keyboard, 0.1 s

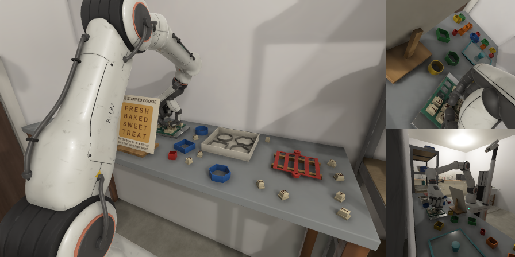R -113 339 819, 15 99 3, -93 13 34, 0, tips 25 51 154, 26 80 156, 9 63 89, -14 60 80, -31 59 72. Base. Camera 1189, -1 39 92, 100 2 0

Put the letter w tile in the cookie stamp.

> j1
